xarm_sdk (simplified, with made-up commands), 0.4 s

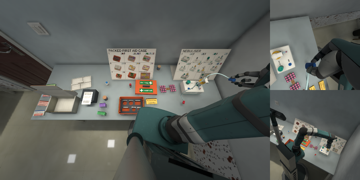R 399 -264 387, 36 49 -80, -57 -56 -60, 4, tips 16 33 124, 16 59 125, 7 45 63. Base. Camera -4 190 822, 38 12 -92, 29 -96 0
arm.set_servo_cartesian([399.1, -263.9, 387.1, -143.0, 4.5, -42.3])
arm.set_gripper_position(32)
arm.move_thumb(16.0, 33.5, 124.0)
arm.move_index(16.2, 59.4, 125.0)
arm.move_middle(6.7, 44.8, 62.6)
base.move(0.0, 0.0, 0.0)

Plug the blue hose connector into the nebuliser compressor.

arm.set_servo_cartesian([420.0, -273.7, 397.0, -143.4, -2.2, -26.3])
arm.set_gripper_position(0)
arm.move_thumb(19.6, 59.5, 113.0)
arm.move_index(20.6, 33.6, 113.0)
arm.move_middle(6.7, 44.8, 62.5)
